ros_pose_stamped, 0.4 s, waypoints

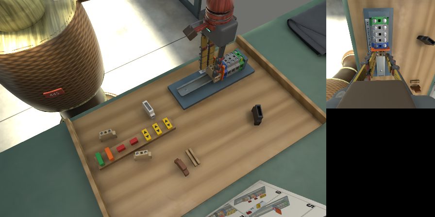R 341 500 89, 4 1 -100, 98 19 4, 33. Camera 738 235 644, -48 12 -87, 33 94 -5
pose: {position: {x: 0.3413, y: 0.4998, z: 0.0887}, orientation: {x: 0.635, y: 0.772, z: 0.019, w: 0.012}}
gripper: {position: 0.0327}

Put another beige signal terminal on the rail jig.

pose: {position: {x: 0.3398, y: 0.4994, z: 0.0896}, orientation: {x: 0.638, y: 0.769, z: 0.019, w: 0.011}}
gripper: {position: 0.0519}
